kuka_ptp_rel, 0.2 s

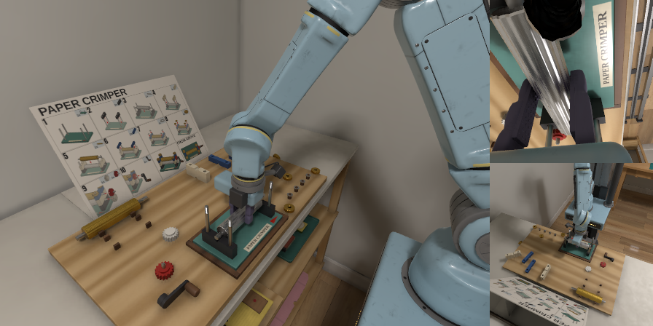R joints -5 29 14 124 -22 34 -69, 453 121 871, 0 1 -100, -100 0 0, 31. Torso joints 477. Camera 207 479 1277, 50 -69 -52, -81 -59 2

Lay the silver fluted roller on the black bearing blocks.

PTP_REL {A1 -0.20, A2 0.63, A3 -0.24, A4 0.00, A5 -0.13, A6 -0.72, A7 0.46}
GRIP(0.3)
